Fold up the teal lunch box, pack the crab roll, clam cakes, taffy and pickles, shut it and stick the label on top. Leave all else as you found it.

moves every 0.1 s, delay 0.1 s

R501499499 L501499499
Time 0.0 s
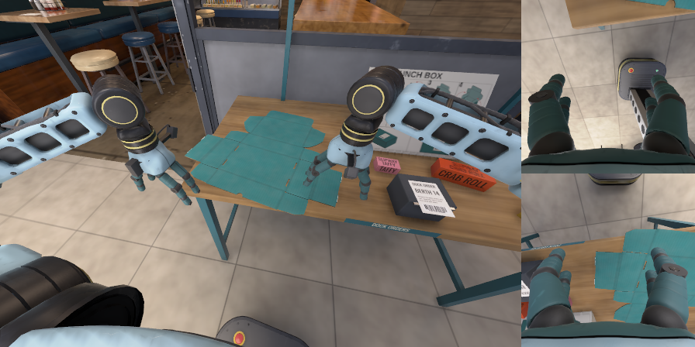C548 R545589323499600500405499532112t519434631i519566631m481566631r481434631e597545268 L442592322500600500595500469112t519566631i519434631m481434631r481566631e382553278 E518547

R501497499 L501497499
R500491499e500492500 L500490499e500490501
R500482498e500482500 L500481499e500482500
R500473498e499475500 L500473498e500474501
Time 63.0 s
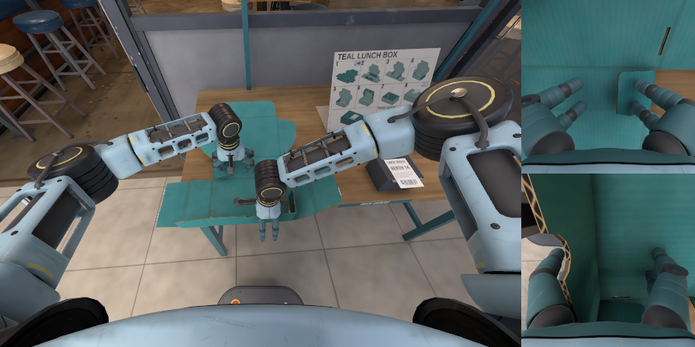C555 R504641308500600503494497600112t519434631i519566631m481566631r481434631e568545302 L476632349499599512400500493060t519538620i519462620m481462620r481539620e417571296 E500554

Rt499500501 Lr500498500
Lr500498500
Rr500500499 L501501501t500492494i500508494m500508494
L504508503501500500500r500499500
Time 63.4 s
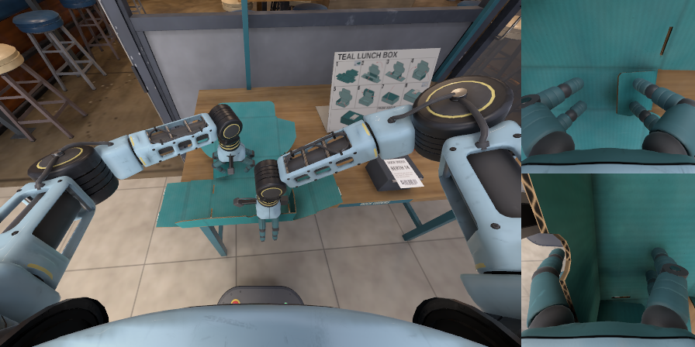C555 R504641308499600503494497600112t518434631i519566631m481566631r481435631e568545302 L477632349499599512400500493059t519538620i519462620m481462620r481538620e417571296 E500554

L507515505503500500500t500493494i500508494m500508494
Rm500496502 L506519505504500500500t500495496i500505495m500505495
L502517505t500496496i500504496m500504496
Rt501501500 L494504500500500500500i500503497m500503497
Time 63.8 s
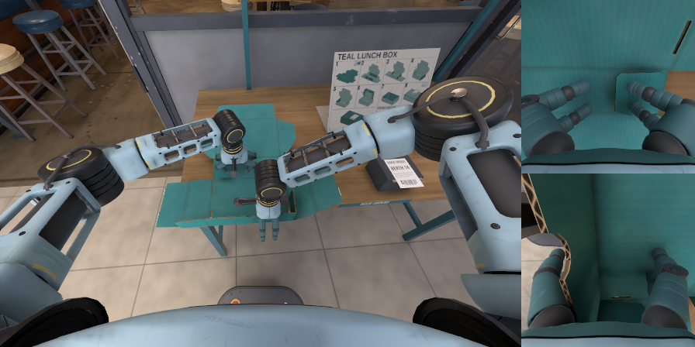C555 R504641308499600503494497600112t518434632i519566631m481566631r481434631e568545302 L478637351499599515400500493040t519528612i519472613m481472613r481538620e419573296 E500554

Ri500496502 L485489495497500500500t500497497i500503497m500503497
Rt501500499m500495502 L476479491494500498500t500497498i500503498m500503498
Rt500500499 L469476491493500496500t500496499i500503498m500504498
Rr500499500 L464480497495501492500t500495500i500504499m500504499
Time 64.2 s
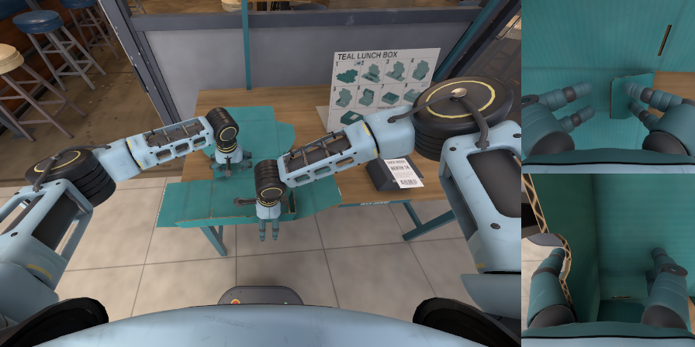C555 R504641308499600503494497600112t519435631i519566631m481566631r481434631e568545302 L473634349500599512400501493033t519524609i519475610m481475610r481537620e415572295 E500554

L463486503496501490500t500495500i500505500m500505500
Rt500499500 L469496507490500493500t500495500i500505500m500505500
Rr500500501 L478505508483500499500t500495500i500505500m500505500
L485511508478501503500t500495500i500505500m500505500
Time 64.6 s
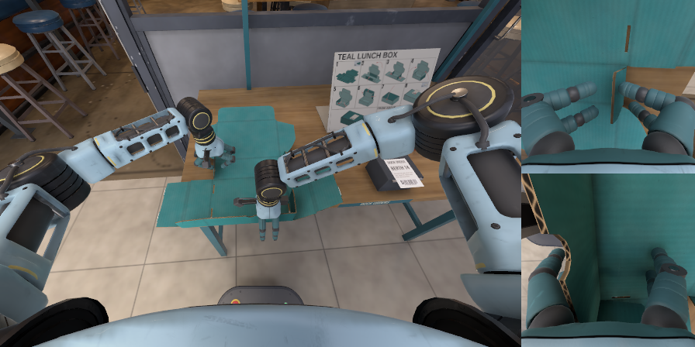C555 R504641308500600503494497600112t519434631i519566631m481566631r481433631e568545303 L462630350509600503401509493022t519518609i519480609m481480609r481537620e406570291 E500554

L488513508477502504500t500495500i500505500m500505500
L488514507476502505500t500495500i500505500m500505500
Rr500501500 L489513506478501505500t500495500i500505500m500505500
Rt500501501 L493508503484501504500t500495500i500505500m500505500
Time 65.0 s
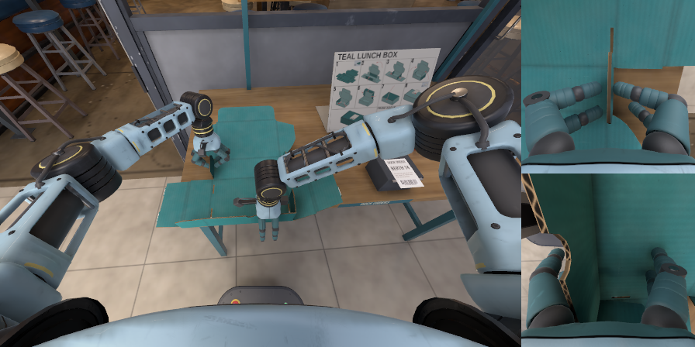C555 R504641308500600504494496600112t519434631i519566631m481566631r481433631e568545302 L457634352505597475400503493010t519512609i519486609m481486609r481537620e418570297 E500554

L497504501492500502500t500495500i500505500m500505500
L499501500t500495500i500505500m500505500
Lt500496500i500505500m500505500
Rt499500500i500496501 Lt500498498i500504497m500504497r500493498
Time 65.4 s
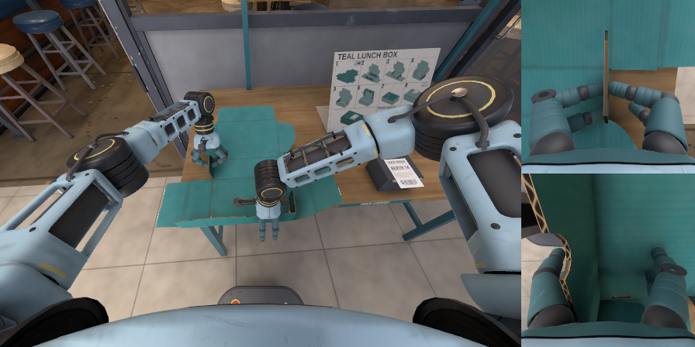C555 R504641308499600504494496600112t519434632i519566631m481566631r481434631e568545302 L455636352503594465400501493000t519507609i519491609m481491609r481537620e431570300 E500554

Lt500493493i500512490m500512490r500477493
Lt500488487i500518481m500518481r500466484
Lt500486486i500519479m500519479r500469482
Li500518481m500516482r500483490
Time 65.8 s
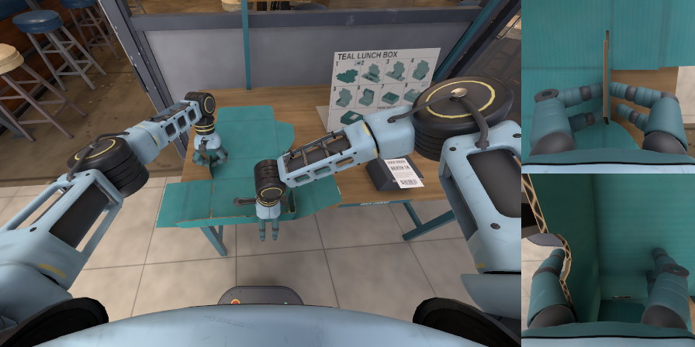C555 R504641308499600503493497600112t518434632i519567630m481567631r481434631e568545302 L456636352503594465400500494000t519506608i519494607m481496607r481513611e431570300 E500554

Lt500487488i500517482m500514485r500496500
Lt500487489
Rt501499499i500494503m500493503
L498497499505499501500r500495498
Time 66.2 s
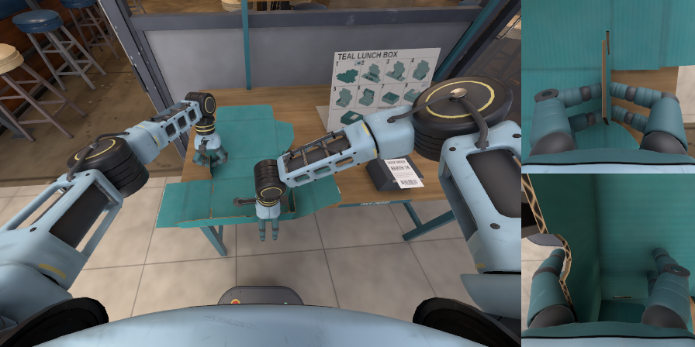C555 R504641308499600503493497600112t518434632i519567630m481568630r481434631e568545302 L456636352502594465400500494000t519506607i519494607m481496606r481510610e431570300 E500554

Rm500492503 L499495496513499502500
Ri500493503 L499493492521499502500e441498484
Rm500491503 L499492488527498502500
L499492485532498502500
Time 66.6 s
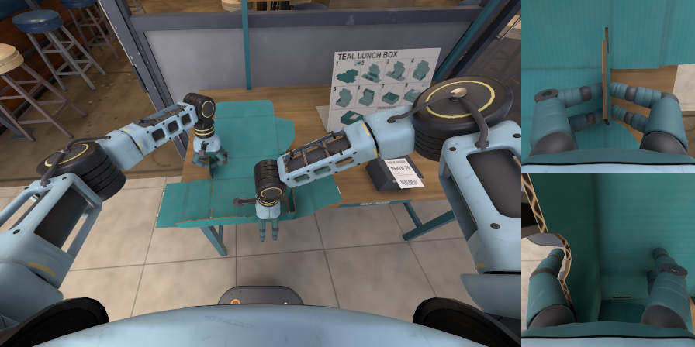C555 R504641308499600503493497600112t519433631i519568631m481568631r481434631e568545302 L456635351499598481400498495000t519506607i519494607m481496607r481510611e420570297 E500554

Ri500492502 L500493483534499502500
Rt500501501i500492503 L501494482536499501500i500517483m500515485r500494497
Ri500492503m500490504 L501496481536499501500
Ri500492503r500499499 L502499481537499501500
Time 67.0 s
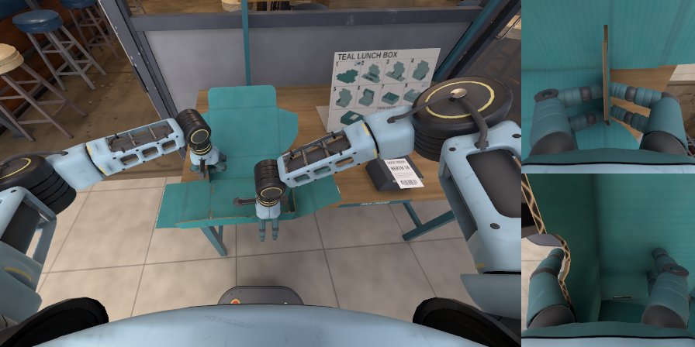C555 R504642308499600503493497600112t519434631i519567631m481567631r481434631e568545302 L456633347496598521400497494000t519506607i519494607m481496607r481510611e401569288 E500554

L502501481537499502500
Ri500491503 L502503481537499502500
Rm500489503 L502506482537500502500
L502508483537500501500
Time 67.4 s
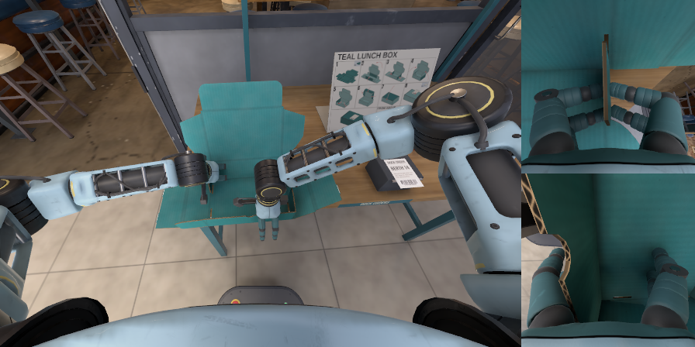C555 R504642308499600503493497600112t519434632i519567631m481567631r481433630e568545302 L456632342493580560400496492000t519506607i519494607m481496607r481510611e392572280 E500554

Ri500491503r500501500 L502507486529500500500i500517484r500493495
Rr500501501
Rt499500499m500489504
Rm500489504
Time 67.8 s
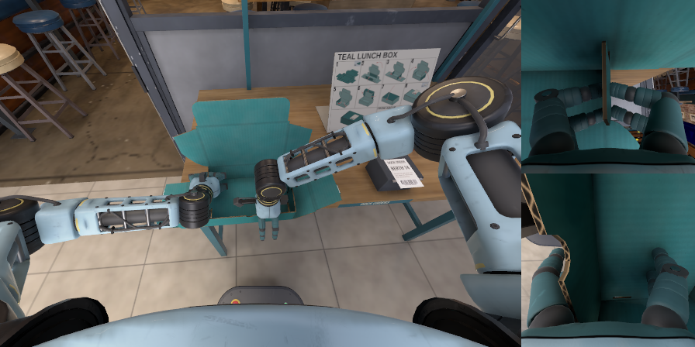C555 R504642308499600503493497600112t519434632i519567631m481567630r481434631e568545302 L457633339492559581400497492000t519506607i519494607m481496607r481510610e391578274 E500554

hold
Rt500499500i500491503
R502500498t500501500i500487501m500486501
R503484498496500499500i500486501
R504463498e510481496
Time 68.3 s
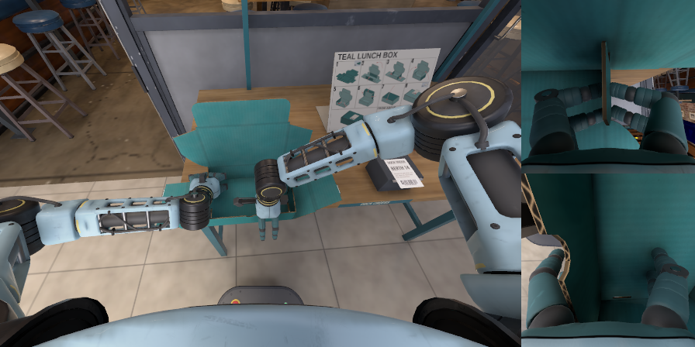C555 R504641308499600503493497600112t518434631i519565631m481566631r481434631e568545302 L457633339492558581400497492000t519506607i519494607m481496607r481510610e391579274 E500554

R505441499497499499500i500489500m500489500e516468492 L500501499501500499500m500514486
R511429501499495501500t501500500i500490499m500490499e526462486
R524430506503485504500t501502501i500491499m500491499r500502501
R540436511507474508500t500519504i500479500m500478500r500527505
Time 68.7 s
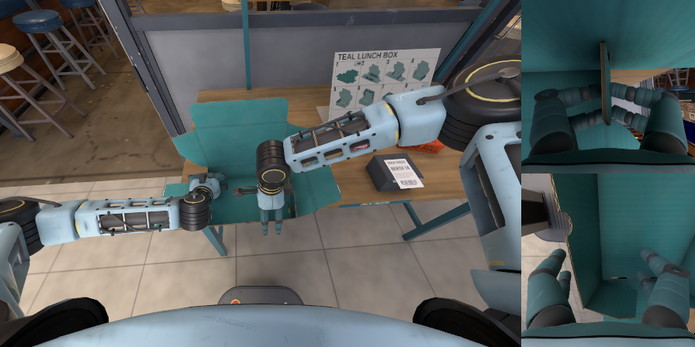C555 R506625308499600501491499600098t518435631i519550631m481550631r481434631e574536299 L457634338492558581400497492000t519506607i519494607m481497607r481510610e391579274 E500554

R554445516510466511500t500508500i500496498m500496498r500507499 Lm500513487r500492494
R562454518511461513500t500509499r500507498
R565466519512459514500t500505497i500506498r500501496
R567478520512458514500t500509499r500507498
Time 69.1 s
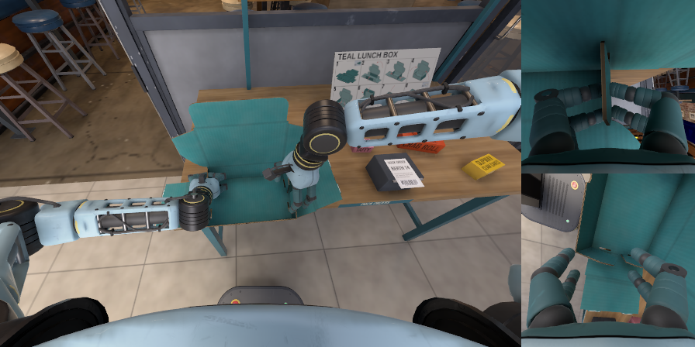C555 R521605313485599508458486590077t519447632i519540630m481539630r481446633e599531286 L456633338492558581400497492000t519506607i519494607m481497607r481510610e391579273 E500554

R568492520512458514500t500504500r500510498
R569503520512458513500t500505498m500501500r500505500e537531445
R570511520512458513500t500503499i500498500m500499500r500505499e525525455
R569516520512458514500t500501500i500501500m500501500r500501500
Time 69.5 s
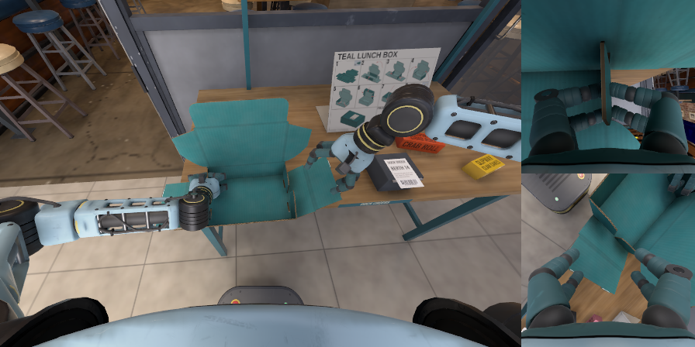C555 R543600320463593509426465557072t519455631i519543629m481543629r481455630e619542264 L456633338492558581400497492000t519506607i519494607m481497607r481510610e391579274 E500554

R568520520512458514500t500501499i500501500r500502498
R563526520512461514500i500501500r500501499
R552539517510470511500
R538552514507480507500
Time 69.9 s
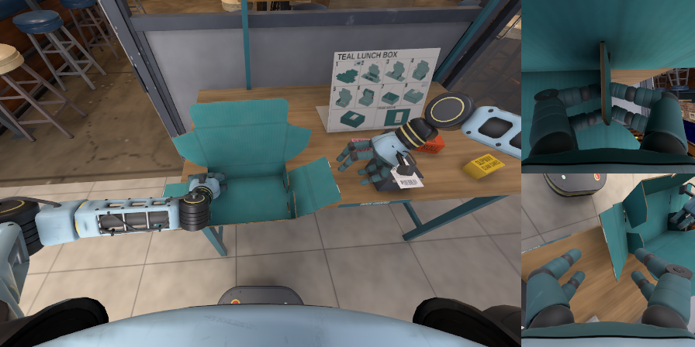C555 R565606327446584499417446511070t519457629i519543629m481543629r481457629e623548257 L456634338492558581400497492000t519506607i519494607m481497607r481510610e391579274 E500554

R523559509
R509557505e490513523 Lt500488490i500517485m500513488r500491493
R494544501501499499500
R482529499
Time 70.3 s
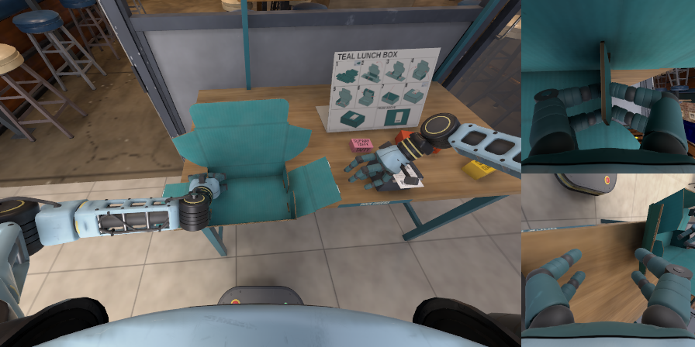C555 R575624331440580494420440493070t519457629i519543629m481543629r481457629e620553264 L456634338492558581400497492000t519506607i519494607m481497607r481510610e391579273 E500554

R474516497
R471509497
R471505497
R475503497
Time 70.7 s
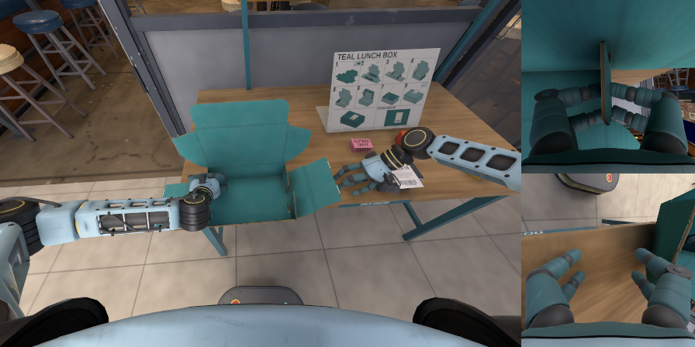C555 R568633331441581494420441493070t519457629i519543629m481543629r481457629e618555267 L456634338492558581400497492000t519506607i519494607m481497607r481510610e391579274 E500554

R483502497
hold
hold
hold
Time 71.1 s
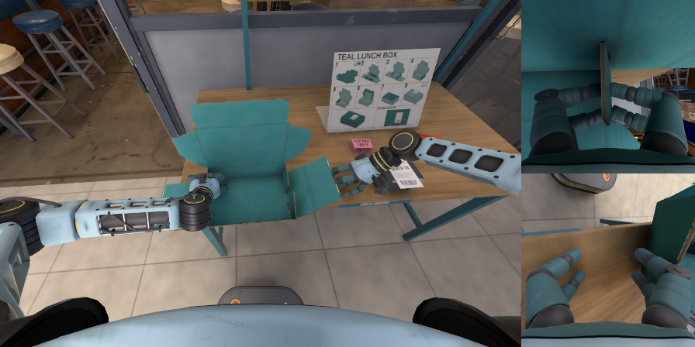C555 R562634330441581495419441493070t519457629i519543629m481543629r481457629e617555269 L456634338492558581400497492000t519506607i519494607m481497607r481510610e391579274 E500554

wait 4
R500499499
hold
hold
R489488496500501498500 L499500501496500499500
R478476494501502495500e501486499 L499499503492500499500m500513489r500490492e498497501
R468468494501501492500e499481503 L499498503492500499500e500493505
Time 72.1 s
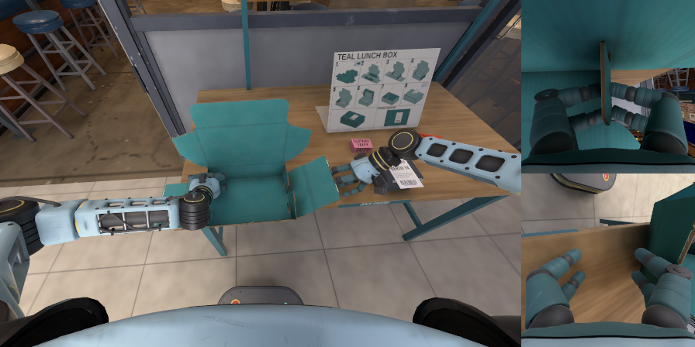C555 R560632330442581495419442493070t519457629i519543629m481543629r481457629e617555268 L456634338492560580400497492000t519506607i519494607m481497607r481510610e391579274 E500554

R464466495501501490500e495479508
R460469496501500490500
R457473496501500491500 L500500499500500499500
R454480496501500492500
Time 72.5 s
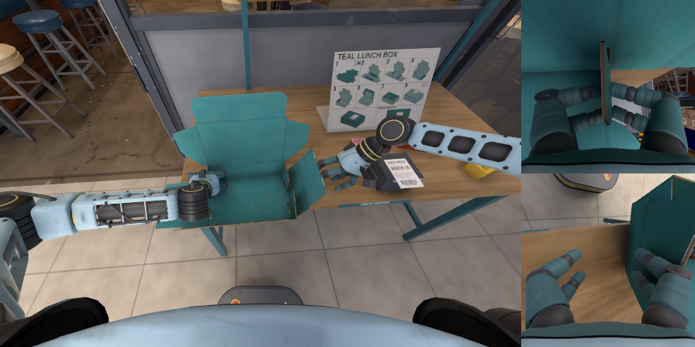C555 R548621328452587497413452494070t519457629i519543629m481543629r481457629e616548270 L456633339492564576400497492000t519506607i519494607m481497607r481510610e391576275 E500554

R452485496501500494500 L500501499501500499500
R454491496e477487526 L500501499503500499500
R458497496 L500502498505500500500
R464504496
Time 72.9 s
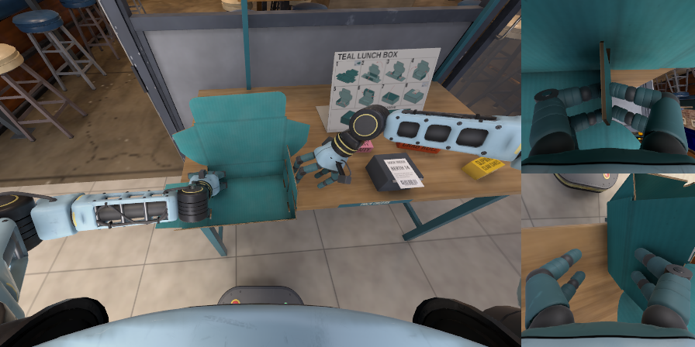C555 R532616327458591497410458493069t519457629i519542629m481543629r481457629e610543279 L456633339492563577400498492000t519506607i519494607m481497607r481510610e391577275 E500554

R471508496
R480507498
Ri500503500m500504500 L500501499
R496502499500500500500i500503500m500505500
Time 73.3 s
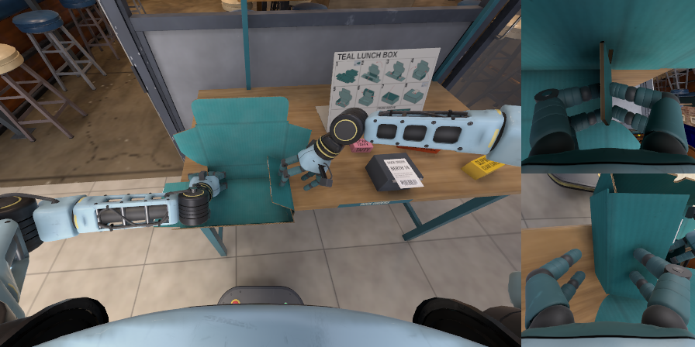C555 R523618326458591497410458493068t519457629i519541629m481540629r481457629e604542284 L456633339492561578400497492000t519506607i519494607m481497607r481510610e391577275 E500554

Ri500503500
Ri500503500m500505501
Ri500503500m500505501
R498502497500501498500m500505501
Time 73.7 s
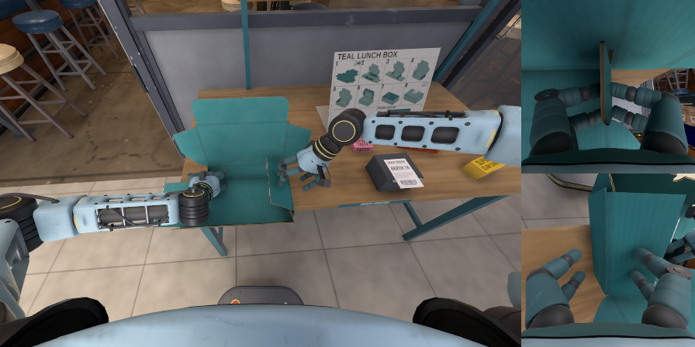C555 R523618326457590497410457494070t519457629i519543629m481542629r481457629e603542285 L456633339492561578400497492000t519506607i519494607m481497607r481510610e391577274 E500554

R495505492500502495500i500499500 Lm500512489r500489491
R492509490501503491500m500505500
R491513492501502487500
R493513496501501487500
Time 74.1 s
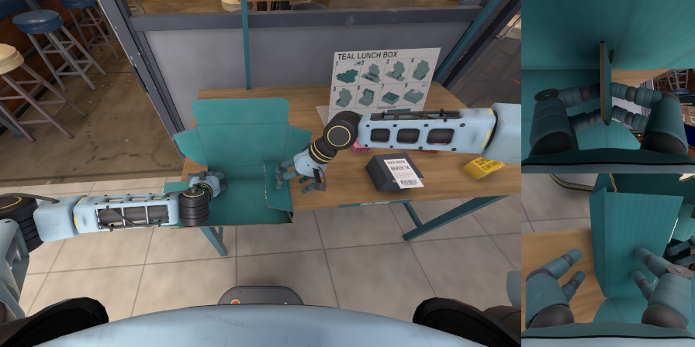C555 R521620324463593499407463496070t519457629i519544629m481544630r481457629e602541286 L456633339492561578400497492000t519506607i519494607m481497607r481510610e391577275 E500554

R497511498500500489500e480492513
L500501499
Rm500501500
hold
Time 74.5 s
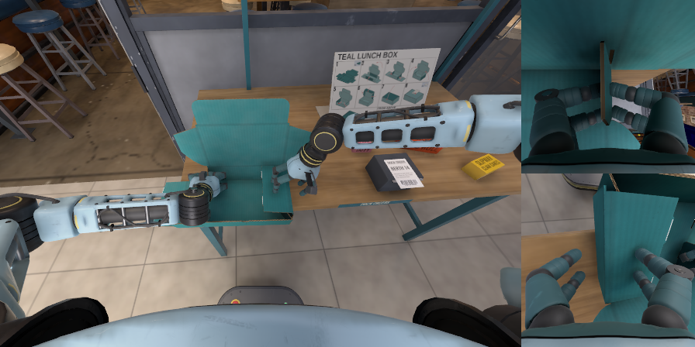C555 R520623324473596499404473496070t519457629i519544629m481546630r481457629e596538290 L456633339492561579400497492000t519506607i519494607m481497607r481510610e391577275 E500554

Rm500499500
hold
Ri500498501m500498500 L500501499501500499500
Rm500497500
hold
Rm500497500 Lt500490493i500513490m500509492r500492493
Ri500498501m500496500 L500500499t500497498i500505497m500503498r500497498
L500499499t500501500i500499500m500499500r500501500
L500498499t500503500i500497500m500497500r500503500
L500496498500500499500t500505500i500495500m500495500r500505500
Ri500498501m500497500 L500490497495500499500t500516500i500483500m500479500r500516499
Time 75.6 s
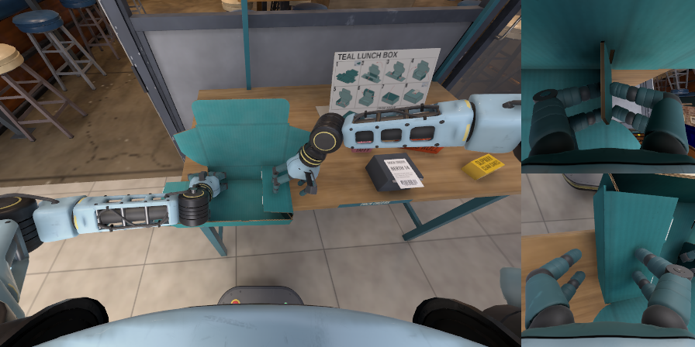C555 R520623324473596499404473496070t519457629i519543629m481544629r481457629e596538290 L457633339492561579400497492000t519508608i519492608m481495608r481512610e391577274 E500554

L500482494488500499500t500528509i500472509m500469509r500526510
Ri500497501m500496500 L500474491481501498500t500530520i500464523m500462523r500532521
L502470488477500498500t500536521i500461521m500461521r500537519
L504473485478494495500t500529513i500470513m500469513
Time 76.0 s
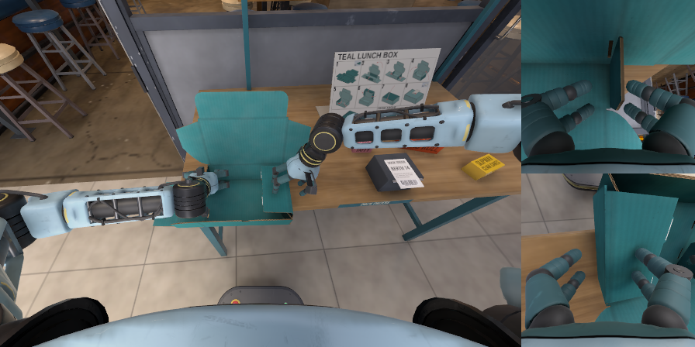C555 R520623324473596499404473496070t519457629i519544630m481543629r481457629e596538290 L457628337493570571400498492051t519534618i519467618m481468618r481535620e389574275 E500554

R501503499 L508478482481487493500i500482504m500482504r500519503
Ri500496500m500498500 L510485480485479491500t500510500i500489500m500489500r500510500
L512490479488474491500e516502517
L513494478490471490500
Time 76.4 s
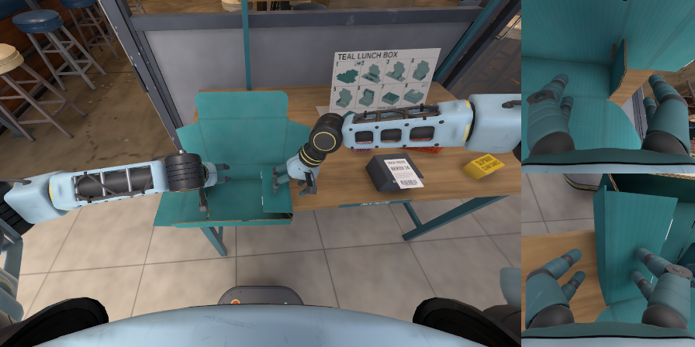C555 R520623324473596499404473496070t519457629i519544630m481542629r481457629e596538290 L458621331492585552402503480111t519564631i519437632m481437632r481564631e391570278 E500554

L513495478491470490500i500499500
Rm500499501 L513495477491470490500
L513495477491470491500
L512495477491470491500
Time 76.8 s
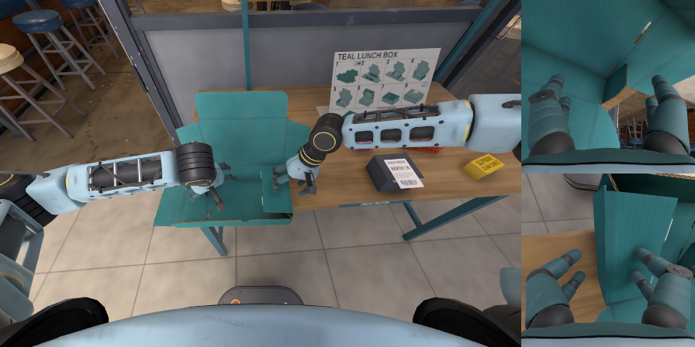C555 R520623324473596499404473496070t519457629i519544629m481542629r481457629e596538290 L463619323486591539416510447112t519566631i519434631m481434631r481566631e396572283 E500554

L512496478492470490500e512503508
Ri500496500m500499501 L512496478492471490500e508495508
L512496478491471490500e505490508
L512495477491471490500e504489507
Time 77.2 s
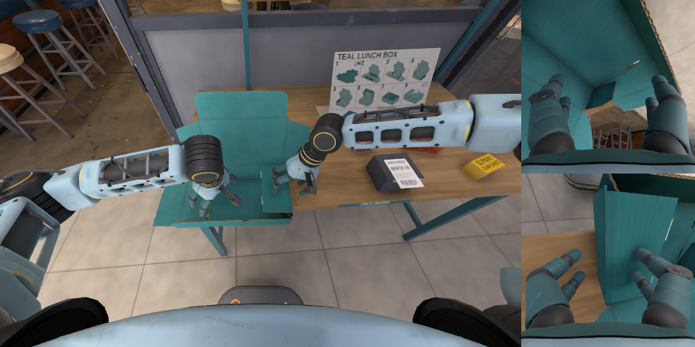C555 R520623324473596499404473496070t519457629i519543629m481542629r481457629e596538290 L467618315486596524441511420112t519566631i519434631m481434631r481566631e400574285 E500554

Ri500496500 L511496477491470490500e501489505
L511496478491470490500
Rm500499500 L510498479491471490500
L509503482492474491500
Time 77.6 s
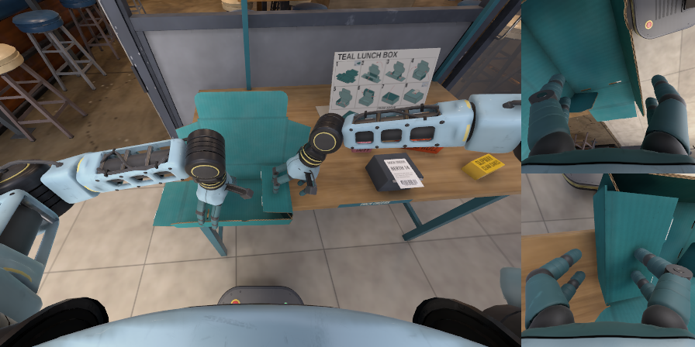C555 R520623324473596499404473496069t519457629i519543629m481543629r481457629e596538290 L471616307492599510473508404112t519566631i519434631m481434631r481566631e401571287 E500554

Rm500500501 L507509485493479493500
L505516490496486495500
Ri500497500 L503522495
Rm500501500 L501525500
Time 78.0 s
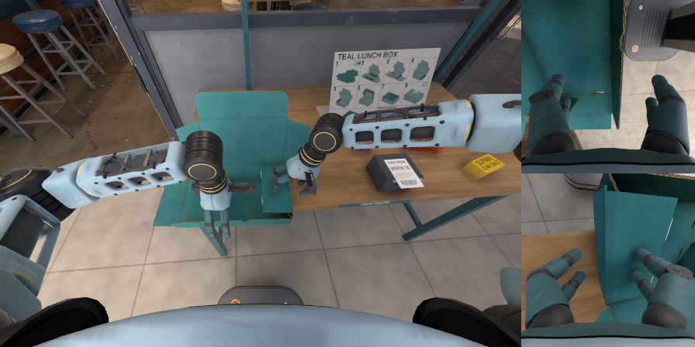C555 R520623324473596499404473496069t519457629i519542629m481543630r481457629e596538290 L474619302499600501500501400112t519566631i519434631m481434631r481566631e400574285 E500554

Rm500501500 L500526503
Rm500500499 L500525507
Rm500501500 L500524509
Ri500498501m500500501 L500522510
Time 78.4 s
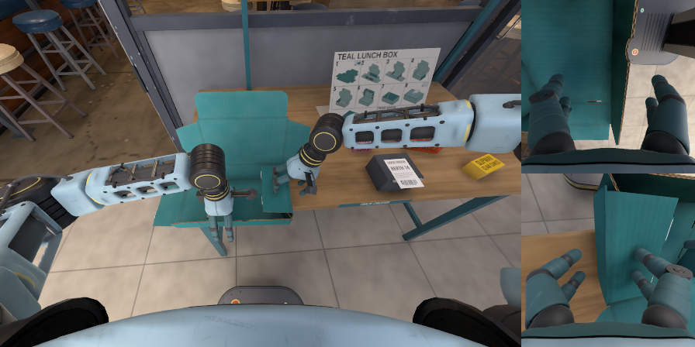C555 R520623324473596499404473496069t519457629i519542629m481543629r481457629e596538290 L474628303500600500502500400112t519566631i519434631m481434631r481566631e400577284 E500554

Rm500500501 L499521509
L499519506500500500500
L499517503
Ri500499501 L500516501
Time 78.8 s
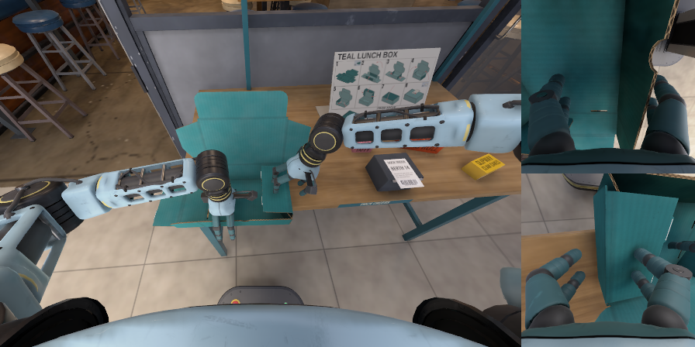C555 R520623324473596499404473496069t519457629i519542629m481543630r481457629e596538290 L474635306500600500502500400112t519566631i519434631m481434631r481566631e401580283 E500554

L500515500
Ri500499500m500500499 L500515500
L500513500
L500510500r500499500
